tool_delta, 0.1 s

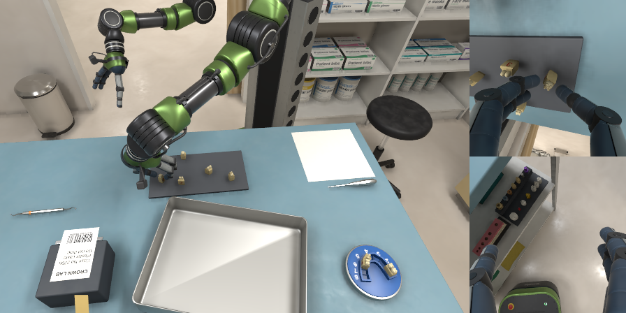R -428 663 873, -33 87 -36, -71 1 70, 126, tips 0 -75 146, 12 74 147, -12 74 147. L -187 659 519, 19 93 30, -98 19 1, 26, tips 0 19 145, 12 -18 146, -12 -29 147. Base. Camera 703, 2 75 66, 100 -3 0

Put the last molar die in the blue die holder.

R500500500 L503501507500501500499t500500500i500501500m500500500 B500500500
